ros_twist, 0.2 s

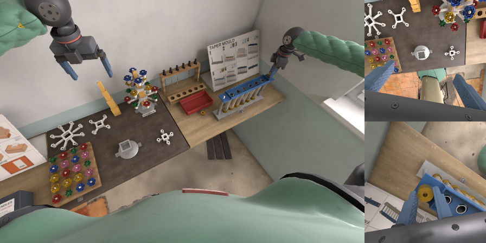R 774 -605 219, 0 0 -100, -92 39 0, 29. L 588 250 464, 0 0 -100, 0 -100 0, 110. Base. Camera 133 -10 841, 52 -6 -85, -12 -99 0

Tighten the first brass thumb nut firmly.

right_twist: {linear: {x: -0.002, y: 0.000, z: -0.001}, angular: {x: 0.00, y: 0.00, z: -1.02}}
right_gripper: {position: 0.000}
left_twist: {linear: {x: 0.000, y: 0.000, z: 0.000}, angular: {x: 0.00, y: 0.00, z: 0.00}}
left_gripper: {position: 0.110}
cmd_vel: {linear: {x: 0.000, y: 0.000}, angular: {z: 0.00}}
